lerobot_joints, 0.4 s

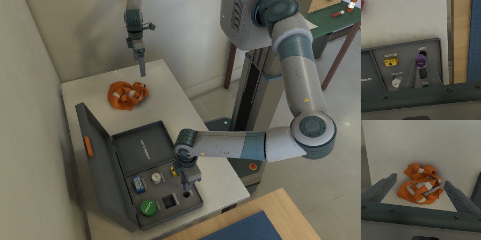R joints 71 44 -87 120 -108 88 -105, 501 -192 168, 0 0 -100, -1 100 0, 128. L joints 60 71 -85 105 74 -71 40, 493 472 96, 0 0 -100, -6 100 0, 23. Torso joints 803. Base. Camera 680 922 1005, -22 -63 -75, -94 33 1
{"right_j1.pos": 70.7, "right_j2.pos": 43.5, "right_j3.pos": -86.9, "right_j4.pos": 119.5, "right_j5.pos": -107.6, "right_j6.pos": 88.0, "right_j7.pos": -104.5, "right_grip.pos": 100, "left_j1.pos": 60.2, "left_j2.pos": 71.1, "left_j3.pos": -84.7, "left_j4.pos": 105.4, "left_j5.pos": 74.2, "left_j6.pos": -70.5, "left_j7.pos": 40.2, "left_grip.pos": 18, "t1.pos": 803.0, "forward.pos": 0.0, "left.pos": 0.0, "turn_left.pos": 0.0}

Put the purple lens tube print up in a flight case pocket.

{"right_j1.pos": 70.7, "right_j2.pos": 43.5, "right_j3.pos": -86.9, "right_j4.pos": 119.6, "right_j5.pos": -107.6, "right_j6.pos": 88.0, "right_j7.pos": -104.5, "right_grip.pos": 100, "left_j1.pos": 58.4, "left_j2.pos": 70.4, "left_j3.pos": -85.5, "left_j4.pos": 102.9, "left_j5.pos": 73.0, "left_j6.pos": -67.9, "left_j7.pos": 39.1, "left_grip.pos": 0, "t1.pos": 803.1, "forward.pos": -0.1, "left.pos": 0.0, "turn_left.pos": 0.0}
